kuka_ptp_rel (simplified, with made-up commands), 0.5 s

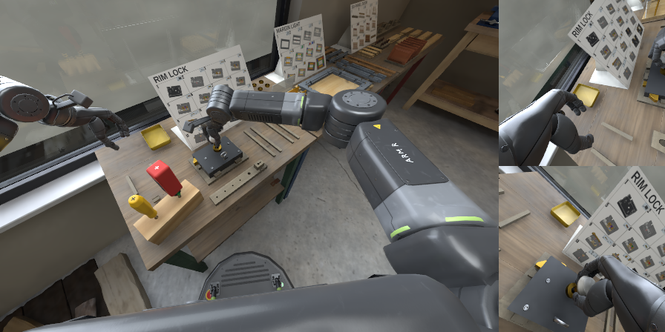R joints 90 9 -95 76 66 -60 39, 556 69 89, -6 -10 -99, 82 55 -11, 16, tips 16 30 123, 24 58 123, 6 63 124, -10 43 56, -22 42 51. L joints 66 67 -51 100 73 -72 28, 517 355 173, -9 -12 -99, -100 5 8, 46, tips 15 -17 124, 23 -77 125, 6 -77 126, -10 -40 66, -22 -39 59. Torso joints 260. Base. Head -7 51. Camera 101 -6 558, 57 -7 -82, -11 -99 1

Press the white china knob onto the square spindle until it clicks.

R: PTP_REL {A1 0.04, A2 0.08, A3 -0.01, A4 0.26, A5 -0.23, A6 -0.07, A7 0.18}
R: GRIP(19.0)
R: SET_thumb({thumb_x -1.3, thumb_y -29.5, thumb_z 11.1})
R: SET_index({index_x 2.4, index_y 11.3, index_z 4.1})
R: SET_middle({middle_x 0.3, middle_y 18.0, middle_z 6.4})
L: PTP_REL {A1 -0.02, A2 0.08, A3 0.02, A4 0.15, A5 -0.01, A6 0.00, A7 0.09}
L: GRIP(45.7)
